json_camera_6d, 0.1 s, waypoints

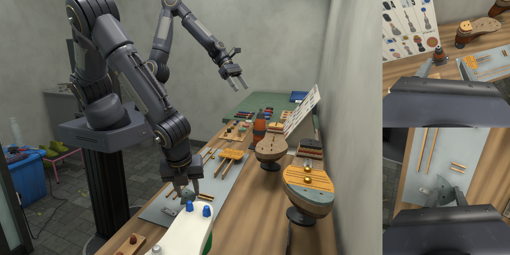R -9 185 669, 16 80 57, 99 -13 -10, 40. L 232 -187 1076, 49 85 -21, -71 24 -66, 70. Base. Camera 1249, -2 -94 -33
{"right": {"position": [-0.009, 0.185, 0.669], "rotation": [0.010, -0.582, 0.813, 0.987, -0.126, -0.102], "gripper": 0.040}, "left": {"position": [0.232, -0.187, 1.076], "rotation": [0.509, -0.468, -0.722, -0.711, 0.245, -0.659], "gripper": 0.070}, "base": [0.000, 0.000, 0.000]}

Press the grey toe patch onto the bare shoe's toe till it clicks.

{"right": {"position": [0.002, 0.164, 0.666], "rotation": [0.171, -0.583, 0.794, 0.966, -0.060, -0.252], "gripper": 0.030}, "left": {"position": [0.232, -0.187, 1.076], "rotation": [0.506, -0.464, -0.727, -0.717, 0.243, -0.654], "gripper": 0.070}, "base": [0.000, 0.000, 0.000]}
